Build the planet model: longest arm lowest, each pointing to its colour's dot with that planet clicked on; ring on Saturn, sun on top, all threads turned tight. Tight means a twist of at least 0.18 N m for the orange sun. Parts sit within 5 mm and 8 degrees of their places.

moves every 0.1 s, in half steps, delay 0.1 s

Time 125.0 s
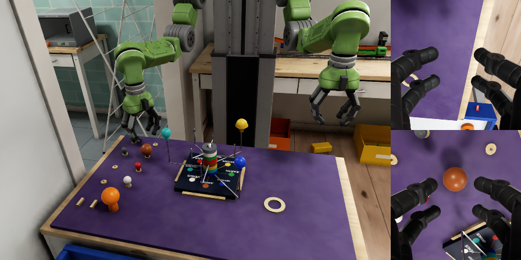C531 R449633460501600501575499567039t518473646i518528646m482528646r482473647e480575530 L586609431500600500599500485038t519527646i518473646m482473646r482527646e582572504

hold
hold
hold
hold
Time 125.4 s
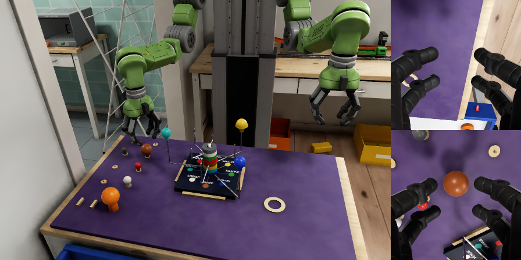C531 R448636460500600500575500566039t518473646i518528646m482528646r482473647e480576530 L586609431500600500599500485038t519527646i518473646m482473646r482527646e582572504

hold
hold
R502500499
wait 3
R501524502
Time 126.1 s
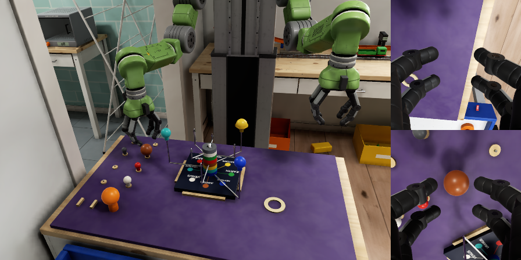C531 R449636460500600500575500566039t518473646i518528646m482528646r482473647e480576530 L586609431500600500599500485038t519527646i518473646m482473646r482527646e582572504

R501550502
R501552502
R500540500t500502500i500498500m500497500r500503500
R501524502t500507500i500492500m500492500r500508500
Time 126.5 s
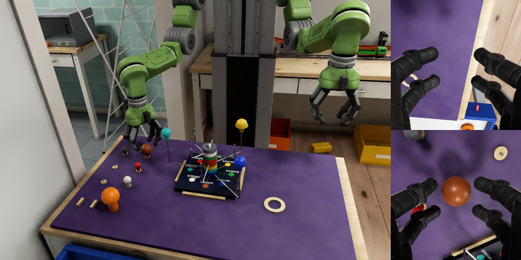C531 R449644460500600501575499566039t518473646i518528646m482528646r482473647e480577530 L586609431500600500599500485038t519527646i518473646m482473646r482527646e582572504

R501512502t500511500i500488500m500488500r500512500
Rt500505501i500495500m500496500r500504500
Rt500509497i500485495m500485495r500515495
Rt500522489i500467483m500467482r500533482
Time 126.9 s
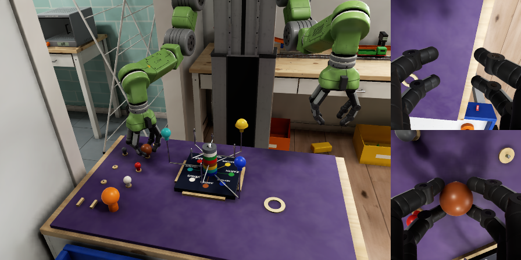C531 R449648460500600500575500566023t518481647i518520647m482520647r482481647e480578530 L586609431500600500599500485038t519527646i518473646m482473646r482527646e582572504

Rt500534479i500454468m500453467r500547466
Rt500534478i500454466m500454466r500547465
Rt499533480i500455468m500455469r500546467
R501496502
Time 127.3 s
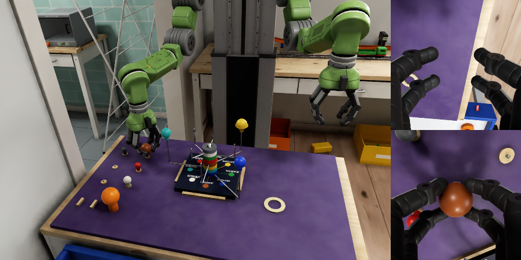C531 R449648460500600500575500566016t520485644i518516645m482515644r482485645e480578530 L586609431500600500599500485038t519527646i518473646m482473646r482527646e582572504

R501480502t498531481m500456468
R501458502
R501432502
R500410500
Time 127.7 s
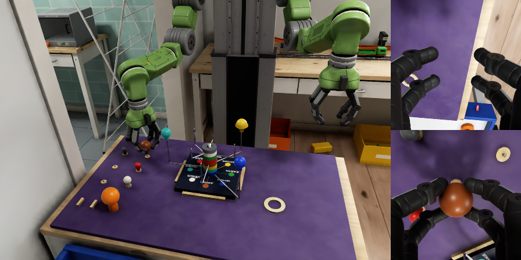C531 R449644460500600500575500566016t520485644i518517645m482515644r482485645e480578530 L586609431500600500599500485038t519527646i518473646m482473646r482527646e582572504

R505394496
R512388490
R527396471
R543410449
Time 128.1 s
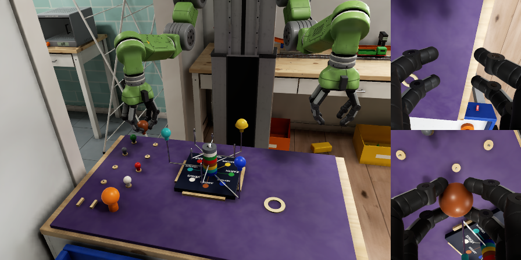C531 R449625459500600500575501566016t520485644i518517645m482515644r482485645e480572529 L586609431500600500599500485038t519527646i518473646m482473646r482527646e582572504

R561434432
R572460420
R577480414
R579488414
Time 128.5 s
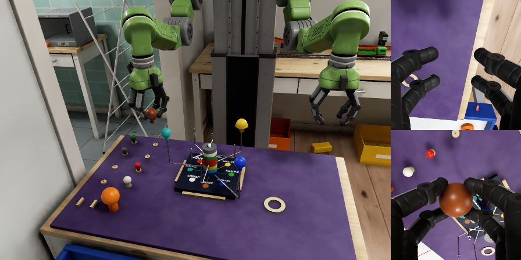C531 R462608445499600500575500566016t520485644i518517645m482515644r482485645e480565517 L586609431500600500599500485038t519527646i518473646m482473646r482527646e582572504

R579492414
R579494414
R577496416
R575498417
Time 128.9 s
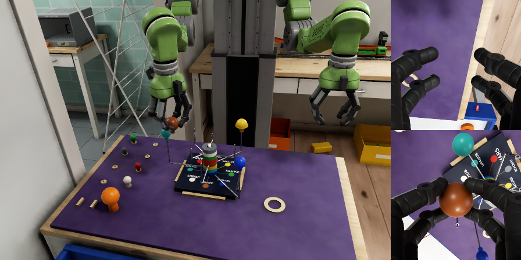C531 R479606425499600501575500566016t520485644i518517645m482515644r482485645e483562500 L586609431500600500599500485038t519527646i518473646m482473646r482527646e582572504

R566504426
R553510440
R535518462
R519520480
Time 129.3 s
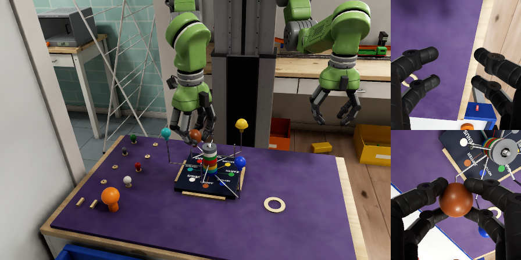C531 R494607409499600502575499566016t520485644i518517645m482515644r482485645e489556485 L586609431500600500599500485038t519527646i518473646m482473646r482527646e582572504

R505512494i501455468m501456469r501545468
hold
R497500503498500499500
hold
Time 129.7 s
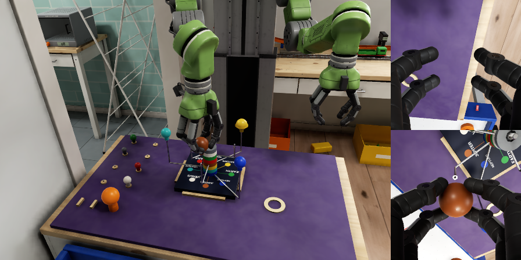C531 R496610406500600501575500566016t520485644i518517645m482515644r482485645e490555483 L586609431500600500599500485038t519527646i518473646m482473646r482527646e582572504

Ri501455468m501456469r501545468
Ri501454468m501456469r501545468
Ri501454468m501456469r501545468
Ri501455468m501456469r501545468
Ri501455468m501456469r501545468
Ri501455468m501456469r501545468
Ri501455468m501456469r501545468
R499498504i501454468m501456469r501545468
Ri501454468m501456469r501545468
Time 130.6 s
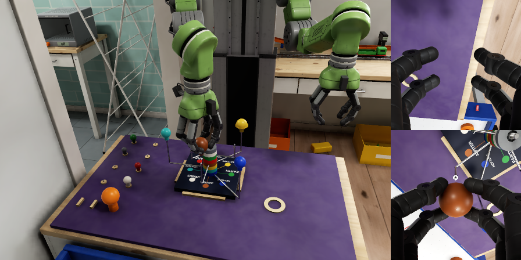C531 R496610406500600500575500566016t520485644i518516645m482515644r482485645e490556483 L586609431500600500599500485038t519527646i518473646m482473646r482527646e582572504

Ri501455468m501456469r501545468
Ri501455468m502456469r501545468
Ri502454467m502456469r502545468
R497508503i502454467m502456469r502545468
R495522504i502455468m502456469r502545468
R495530506i502455467m502456469r502545468
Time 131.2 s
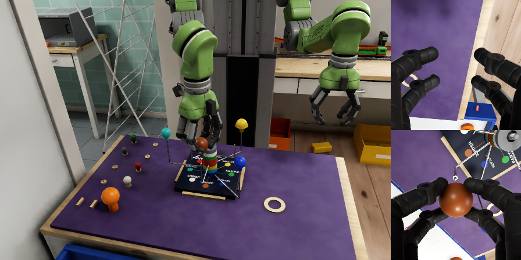C531 R496611406500600500575500566016t520485644i518516645m482515644r482485645e490556483 L586609431500600500599500485038t519527646i518473646m482473646r482527646e582572504

R497526503i502454467m502456469r502545468
R499518502i502454467m502456469r502545468
R499512502i502455467m502456469r502545468
R499510502i502455467m502456469r502545468
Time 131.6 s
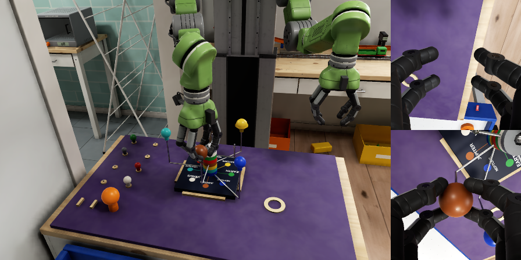C531 R496616406500600500575500566016t520485644i518516645m482515644r482485645e490558484 L586609431500600500599500485038t519527646i518473646m482473646r482527646e582572504

R499508502i502454467m502456469r502545468
R499504502i502454467m502456469r502545468
Ri502454467m502456469r502545468
Ri502454467m502456469r502545468
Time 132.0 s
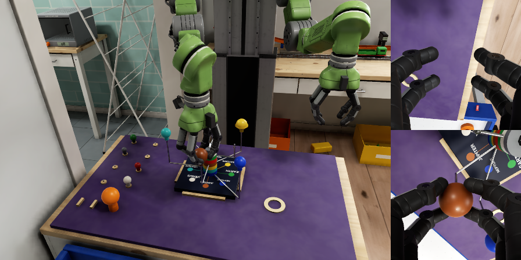C531 R496618406500600500575500566016t520485644i518516645m482515644r482485645e490558484 L586609431500600500599500485038t519527646i518473646m482473646r482527646e582572504

Ri502454467m502456469r502545468
Ri502454467m502456469r502545468
R498502501502500499500i502454467m502456469r502545468
R497508497506500498500t498531481i502454467m502456469r502545468
R498510492510500497500i502454467m502456469r502545468
R497512490511500497500i502454467m502456469r502545468
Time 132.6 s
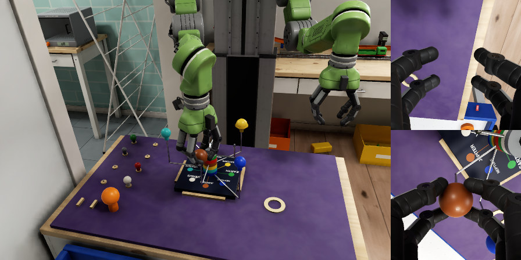C531 R495619406501600502575498566016t519485644i518516645m482515644r482485645e490557482 L586609431500600500599500485038t519527646i518473646m482473646r482527646e582572504

R495514491511500497500i502455467m502456469r502545468
R496514493510500497500i502455467m502456469r502545468
R497518497506500498500i502454467m502456469r502545468
R499522498i502454468m502455469r502544468
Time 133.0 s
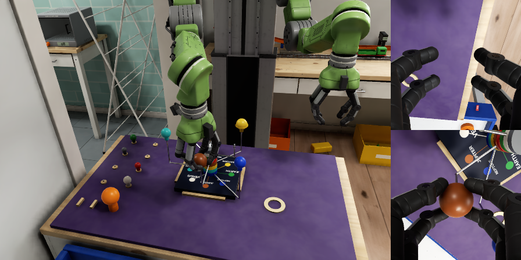C531 R495621404503599511575491565016t519485644i518517644m482515644r482485644e489549474 L586609431500600500599500485038t519527646i518473646m482473646r482527646e582572504

R500524500502498499500t499531481i500455468m500455468r500545467
R499522504
R500522506500500500500
hold
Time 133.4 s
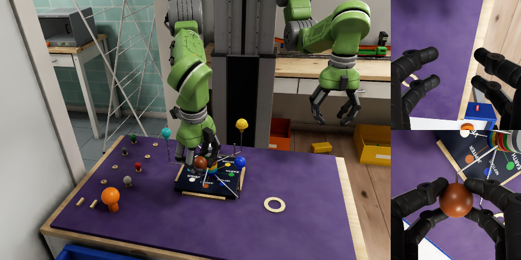C531 R495623403503599513575489566015t520485644i518517644m482515644r482485644e489546471 L586609431500600500599500485038t519527646i518473646m482473646r482527646e582572504

hold
hold
R502502512492500502500t499524487i500464479m500464478r500537478
R503486518487500504500t500509497i500486495m500486495r500514495
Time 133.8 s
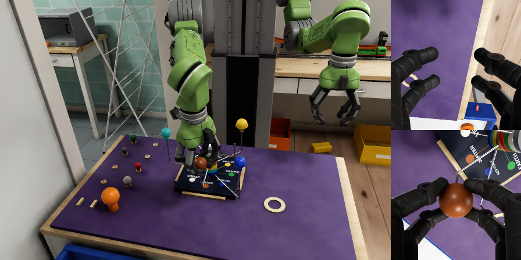C531 R495623403503599513575489565015t520485644i518516644m482515644r482485644e489546471 L586609431500600500599500485038t519527646i518473646m482473646r482527646e582572504

R504478522482500503500t500499500i500500501m500500501r500501500
R504478522482500503500i500501500m500501500r500500499
R503484518t499499499i500501500m500501499r500500499
R500492508496500501500t500499499i500501499m500501499r500500499
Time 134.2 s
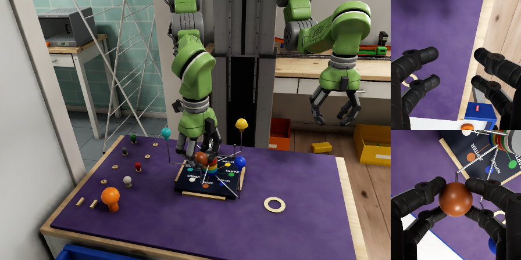C531 R495620406500600502575499566020t520482645i518519645m482517646r482482646e490557482 L586609431500600500599500485038t519527646i518473646m482473646r482527646e582572504

Rt499495500i500505500m500507500r500494500
Rt499491502i500508501m500510501r500490501
Rt498489502i500509501m500510501r500489501
Rt499495502i500505501m500505501r500495501
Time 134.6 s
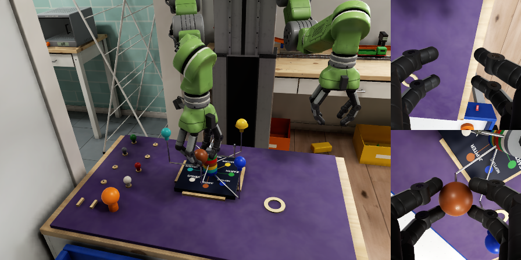C531 R496619406500600500575500566030t519477645i518523645m482523645r482477646e490558484 L586609431500600500599500485038t519527646i518473646m482473646r482527646e582572504

R500496506
R499480504i500500501
R495460506
R474446516500508500500
